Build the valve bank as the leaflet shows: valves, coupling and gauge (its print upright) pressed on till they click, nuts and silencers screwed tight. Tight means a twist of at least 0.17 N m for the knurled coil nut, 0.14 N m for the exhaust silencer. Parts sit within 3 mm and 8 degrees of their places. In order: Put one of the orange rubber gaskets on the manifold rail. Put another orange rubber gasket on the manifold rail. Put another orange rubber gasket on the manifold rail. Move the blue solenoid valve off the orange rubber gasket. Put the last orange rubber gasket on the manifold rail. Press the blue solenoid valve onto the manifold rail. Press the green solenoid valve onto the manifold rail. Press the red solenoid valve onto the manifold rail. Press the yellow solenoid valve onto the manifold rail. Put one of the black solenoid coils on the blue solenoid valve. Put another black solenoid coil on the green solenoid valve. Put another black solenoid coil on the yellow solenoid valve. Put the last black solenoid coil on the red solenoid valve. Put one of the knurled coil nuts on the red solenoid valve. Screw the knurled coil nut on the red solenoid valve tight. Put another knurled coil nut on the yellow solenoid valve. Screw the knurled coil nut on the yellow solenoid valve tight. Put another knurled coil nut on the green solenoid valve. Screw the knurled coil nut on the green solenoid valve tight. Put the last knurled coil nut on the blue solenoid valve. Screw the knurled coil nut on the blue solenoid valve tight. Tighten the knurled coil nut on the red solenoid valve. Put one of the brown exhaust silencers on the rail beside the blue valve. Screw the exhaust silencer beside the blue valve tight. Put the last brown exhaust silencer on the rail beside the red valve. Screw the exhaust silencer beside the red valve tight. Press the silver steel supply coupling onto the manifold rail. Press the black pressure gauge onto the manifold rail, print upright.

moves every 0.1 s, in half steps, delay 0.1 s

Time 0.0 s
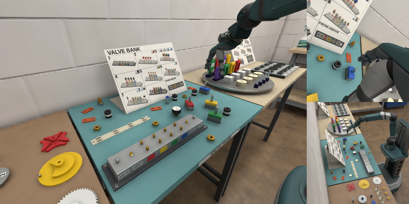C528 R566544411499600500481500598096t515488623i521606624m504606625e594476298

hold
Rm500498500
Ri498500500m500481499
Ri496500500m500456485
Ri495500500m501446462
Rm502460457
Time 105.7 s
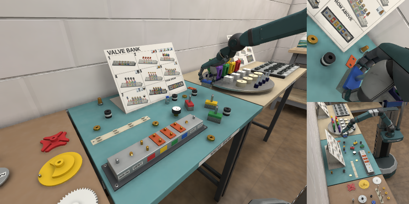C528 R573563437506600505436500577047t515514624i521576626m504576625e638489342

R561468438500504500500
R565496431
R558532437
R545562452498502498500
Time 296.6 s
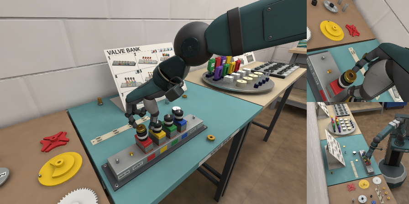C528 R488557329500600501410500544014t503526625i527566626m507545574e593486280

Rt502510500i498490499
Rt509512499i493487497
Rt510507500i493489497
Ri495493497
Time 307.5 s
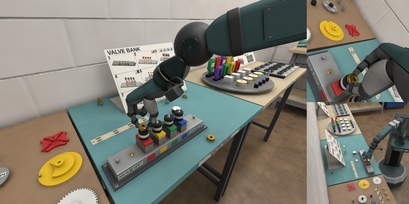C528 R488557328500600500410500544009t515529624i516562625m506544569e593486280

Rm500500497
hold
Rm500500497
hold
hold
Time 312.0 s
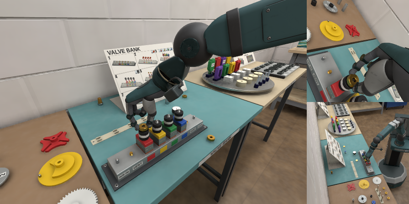C528 R488557328500600500410500544001t502534623i524557625m507544570e593486280

Rt516512497
Rt513514496
Rt510507499i498494497
Rt504496501i500503499
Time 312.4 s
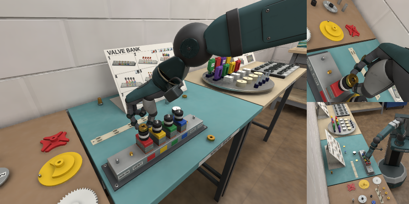C528 R488557329500600500410500544002t504534623i521559625m507544570e593486281

Rt503491502i501507500
Rt504492501i500506500
Rt505494500i498504500
Rt506497500i495502500
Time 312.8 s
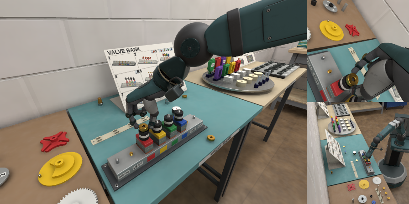C528 R488557328500600500410500544013t506527624i521565625m507544570e593486280

Rt506498500i495501500
Rt499501500i501500500
Rt502501500i499501500m500500503
Rt503501501i498502501m500500504
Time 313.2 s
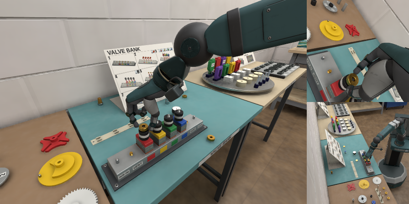C528 R488557329500600500410500545015t511525624i518567625m507543571e593486281

Rt504498501i497505501
hold
hold
hold
hold
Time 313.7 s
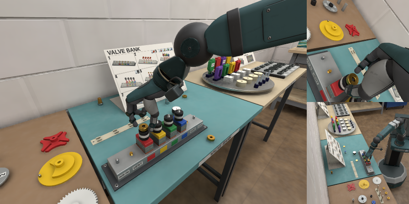C528 R488557329500600500410500545019t515523625i515571626m507544574e593486281

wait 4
R502498498
R501496496
R501496496
hold
hold
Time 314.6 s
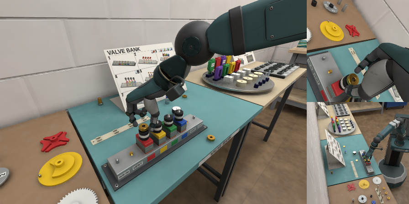C528 R488557328500600500410500544019t515523625i515571626m507544574e593486280

Rt500504500i500496500
Rt500507500i500493500
Rt500507500i500493500
Rt500506500i501493500
R500500500t500500499i501493499
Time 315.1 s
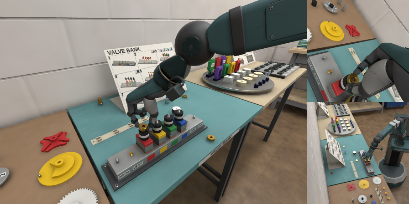C528 R488557328500600500410500544011t515528625i515564626m507544574e593486280

Rt500503499i500497499
Rt501510497i501492497m500500499
Rt501517496i502487496m500500497
Rt502519495i503484495
Rm500500497
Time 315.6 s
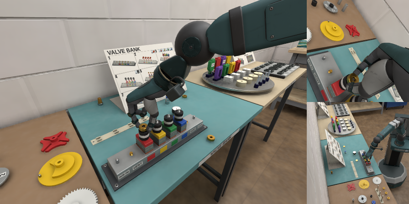C528 R488557328500600500410500544009t515529625i516562625m507544572e593486280

Rm500500497
R498502500m500500497
R497506505m500500497
R497508505
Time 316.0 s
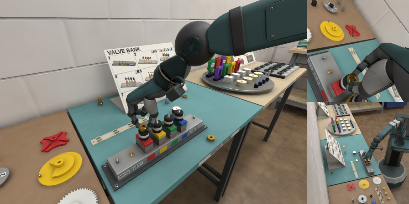C528 R488557328500600500410500544009t516529625i517562626m507544568e593486280

R499508504m500500497
R500510502
R500512500m500500497
R500512502500500500500
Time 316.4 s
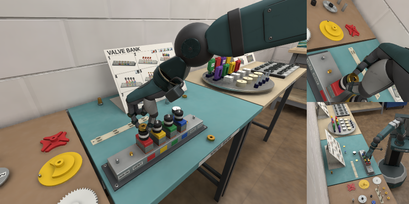C528 R488557328500600500410500545008t516530625i517562626m507544566e593486281

hold
R500508502m500501498
R498504500
R498502500
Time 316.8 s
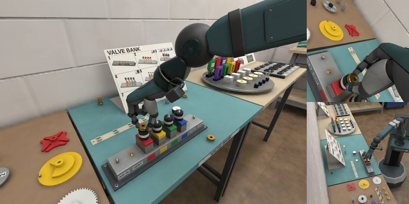C528 R488557329500600500410499545009t516529625i517562626m507544563e593486280

R498500500
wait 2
Rt502516495i501486495
Rt501507498i500494498
Rt500499500i500501500
R500500500t500498500i501503500
Rt500496500i501505500
Rt500494500i500508500m500499504
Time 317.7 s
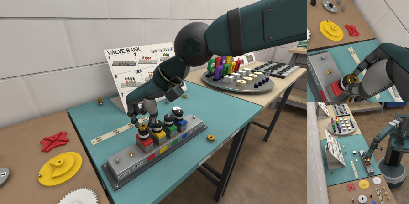C528 R488557329500600500410500545012t515527625i516563626m507545562e593486280

Rt500496500i499506500m500498507
Rt500499500m500498507
Ri499500500m499500506
Rm499501505
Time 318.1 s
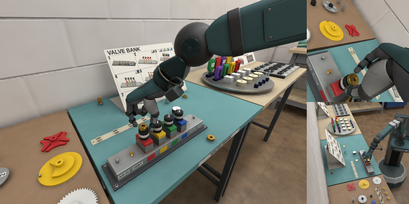C528 R488557329500600500410500545019t515523625i516571625m507543570e593486280

hold
hold
R502484512500502500500t500499500i500501500
R506470527500504500500
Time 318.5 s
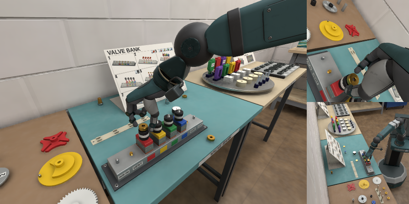C528 R488557329500600500410500545019t515523625i516571626m506543573e593486280

R511468553500510500500m500500501
R516478576500514500500
R522490594500516500500
R525500601500516500500
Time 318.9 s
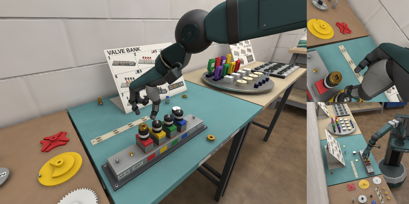C528 R490551341500600500414500551020t515522625i516572626m506543574e593488285

R529514598500516500500
R532530593500516500500
R528552578500514500500
R523570561500510500500
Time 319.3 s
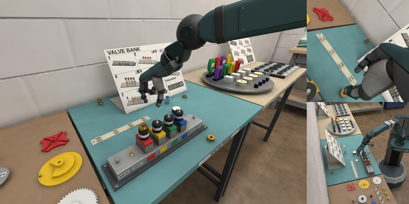C528 R496555359500600500421500561021t515522625i516572626m506543574e591492293

R514584540502506500500
R509582525502504502500
R504566509
R503544504
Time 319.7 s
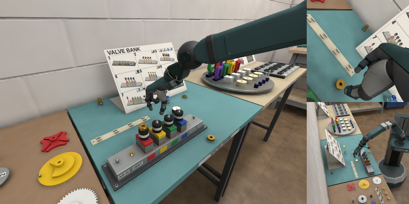C528 R498572367500600500423500564021t515522625i516572626m506543574e588495297

R502524500
R502514500
R500506500
hold
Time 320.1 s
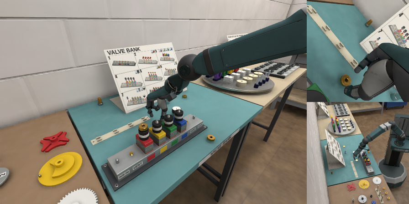C528 R499577367500600500423500564021t515522625i516572626m506543574e588496297

hold
hold
R496508499
R491516498500498500500
R491524498
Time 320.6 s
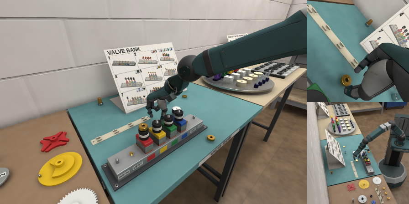C528 R498578367499600500423500564021t515522625i516572626m506543574e587497298

R496524499
R500520500
R500514500
R500508500
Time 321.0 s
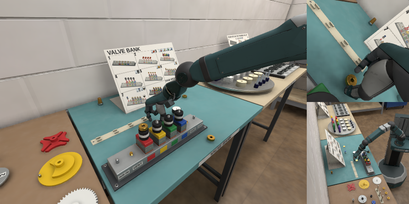C528 R497582367500600500423500564021t515522625i516572626m506543574e586498299

hold
hold
Rt500507500i499495500
hold
Rt500507500i500494500
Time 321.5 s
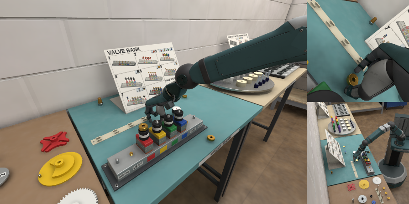C528 R497583367500600500423500564016t515525625i515569626m506543574e586498299

Rt500506500i500494500
Rt500505500i501494500
Rt500502499i500497499
Rt500506498i501494498m500500499
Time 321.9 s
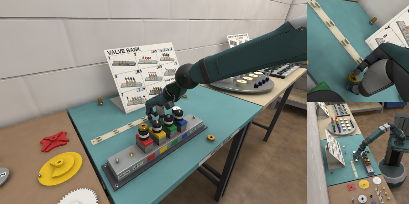C528 R497583367500600500423500564009t515530625i515565626m506543574e586498299

Rt501510497i501490497m500500497
Rt501512497i501489497
Rm500500497
Rt501512497m500500497
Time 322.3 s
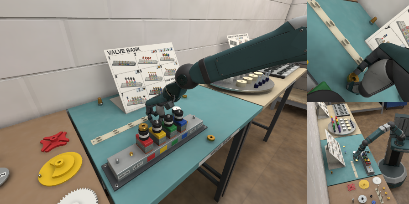C528 R497583367500600500423500564008t515530625i515564625m506544572e586498299

Rm500500497
R500498500m500500497
R500494500
R500488500m500500497
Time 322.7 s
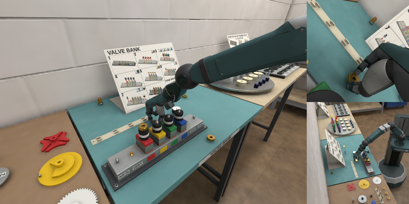C528 R497583367500600500423500564008t515531625i515564625m506544569e586498299

R500470498
R501450496m500500497
R499428486500498500500
R498418472500496500500m500501498
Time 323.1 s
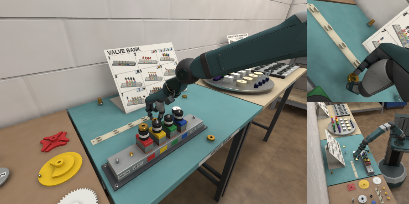C528 R497575366500600500423499564008t515531625i515564625m506544565e588495297

R498418453500494500500
R499424437500492500500
R499436425500488498500
R499446416500488498500
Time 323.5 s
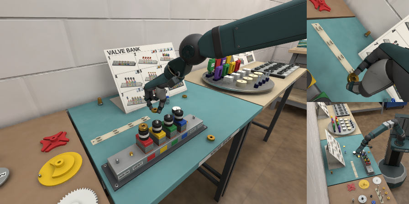C528 R497561358499600500420499560009t515531625i515564625m506545563e592490291

R501454416500488500500
R502460422498490500500
R502472440498492498500
R500486459500494498500
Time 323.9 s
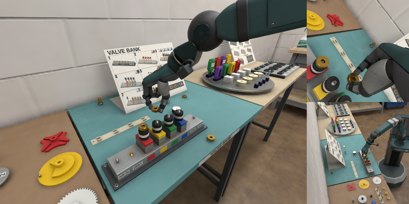C528 R498550340499600500415499553009t515531625i515564625m506545563e599484281

R499496478500496500500
R500502488
hold
hold
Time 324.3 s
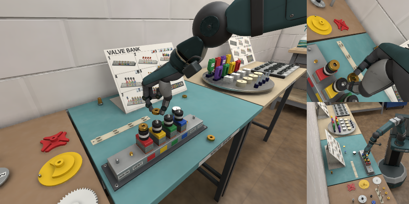C528 R498549336500600500414500551009t515531625i515564625m506545563e600483280

R500500498
hold
R500502500
R502512500
R504522499
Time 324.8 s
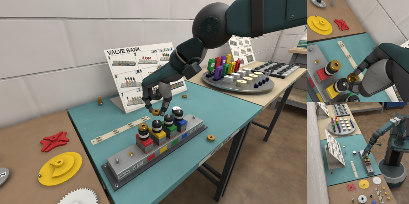C528 R498550336500600500414500551009t515531625i515564625m506545563e600483280

R502524498
R500520500
R500514500
R500510500
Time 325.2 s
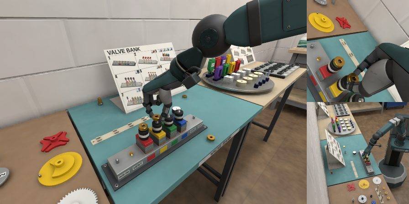C528 R498555336500600500414500551009t515531625i515564625m506545563e599483280

R500508500
R500506500
R500504500
hold
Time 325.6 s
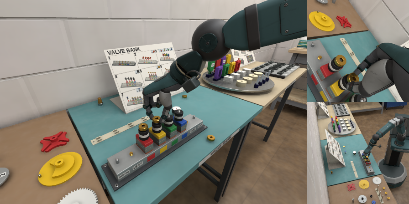C528 R498556336500600500414500551009t515531625i515564625m506545563e599483280

hold
Rt501504499i501497499m500500501
Rt500496500i500504500m500500502
Rt498495500i501504500m500500503
Rt493497500i506502500m500500503
Rt488502500i511498500
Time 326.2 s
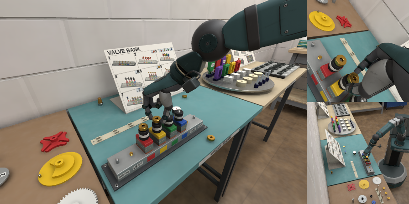C528 R498556336500600500414500551015t513527625i517568625m506545566e599483280

Rt486506500i513494500m500500502
Rt491508500i509493500
Rt498508499i502493499m500500502
Rt505510499i496491498
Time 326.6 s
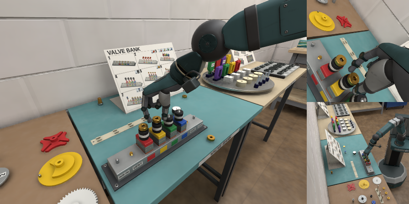C528 R498556336500600500414500551004t500534625i530560625m506545569e599483280

Rt508510499i494491498
Rt509505500i496494499
Ri496494498
Rt509505500i496494498
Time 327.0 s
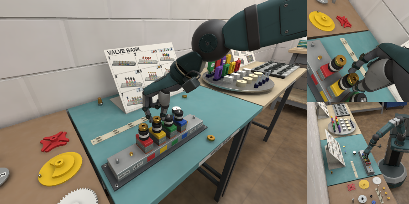C528 R498556336500600500414500551001t503536625i527559626m506545569e599483280

Rt509505499i495494498m500500501
Rt510506498i494494497
Rt511506498i494494497
Rt511507498i495493497
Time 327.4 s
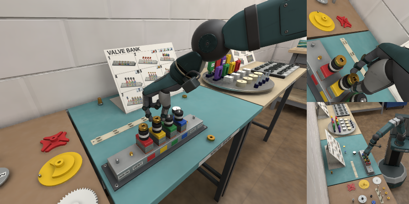C528 R498556335500600500414500551007t507532625i521563626m506545570e599483280

Rt510509497i496492497
Rt509510497
Rt504500500i498501500
Rt502497500i499503500
